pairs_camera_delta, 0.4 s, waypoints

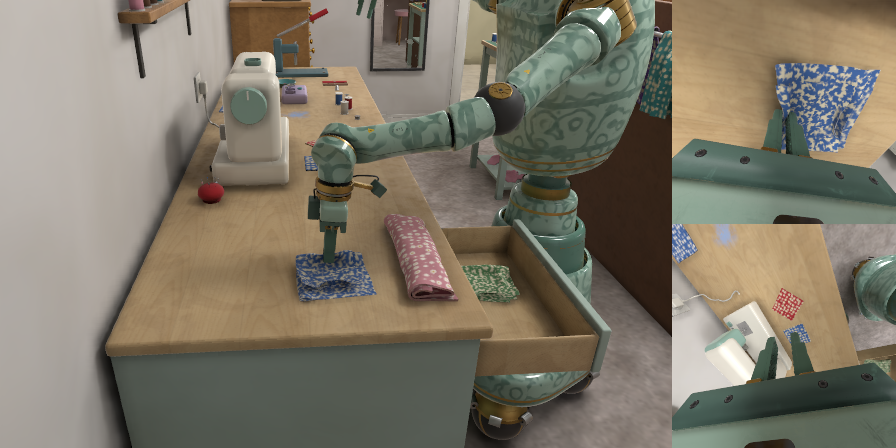R 80 -597 1551, -26 86 44, 95 31 -4, 20. L -14 57 1047, -8 90 43, 4 43 -90, 7. Base. Camera 686, 0 -89 -46

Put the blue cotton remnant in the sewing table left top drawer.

R: position x=+0 y=+0 z=+0 | L: position x=+42 y=-115 z=-102 rotation rx=+1.3 ry=+0.3 rz=-2.2 grip=-2 | base forward=+0 left=+0 turn_left=+0.0
